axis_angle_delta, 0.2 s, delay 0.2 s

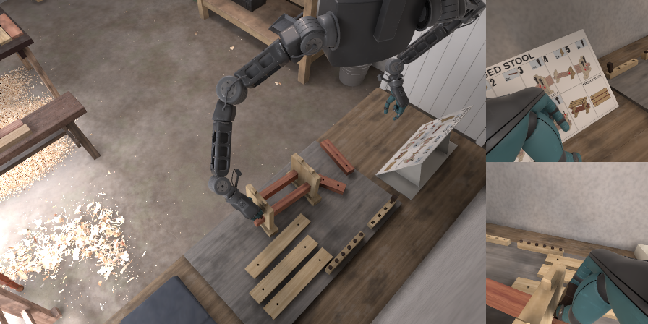R 375 -529 961, -12 41 -90, 92 39 5, 1, tips 15 34 124, 16 57 125, 7 44 68, -10 42 61. L 57 201 961, 11 -26 -96, -93 -37 -1, 22, tips 16 -21 124, 15 -72 125, 7 -43 74, -10 -40 66. Base. Camera 1040 -678 2323, -56 9 -83, 24 97 -6

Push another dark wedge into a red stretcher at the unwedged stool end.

right position: 0.1 0.0 -0.2; rotation: -0.92 -0.38 -0.08 0.8; gripper: 0.0; thumb: 0.0 0.5 -0.1; index: 0.1 -0.3 -0.1; middle: 0.0 0.0 0.0; ring: 0.0 0.0 0.0
left position: 0.0 0.0 0.0
base: 0.0 0.0 0.0
